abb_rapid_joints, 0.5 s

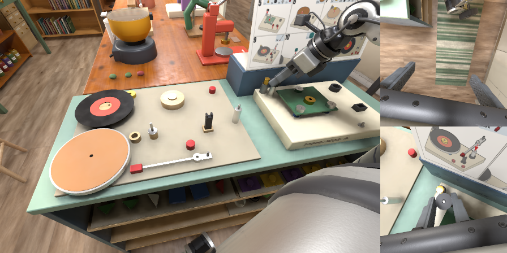R joints 91 110 -90 109 -80 63 -20, 355 -505 98, 48 14 -87, 28 -96 0, 30. L joints 129 85 -98 124 111 -113 103, 290 350 211, 0 0 -100, -87 50 0, 110. Torso joints 319. Base. Head -32 48. Camera 107 -42 391, 57 -35 -74, -53 -85 0
T_ROB_R: MoveAbsJ [91.1,109.8,-89.6,108.7,-80.3,63.0,-19.5], vmax, fine, tool0;
T_ROB_R: g_MoveTo 30.4;
T_ROB_L: MoveAbsJ [129.3,85.0,-98.3,124.4,111.2,-113.0,103.4], vmax, fine, tool0;
T_ROB_L: g_MoveTo 110.0;
Set_torso [319.4];
Set_base [0.0,0.0,0.0];
Set_head [-32.0,47.9];

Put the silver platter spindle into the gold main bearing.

T_ROB_R: MoveAbsJ [90.7,109.8,-89.7,108.7,-80.3,62.5,-19.6], vmax, fine, tool0;
T_ROB_R: g_MoveTo 45.4;
Set_head [-31.8,47.9];
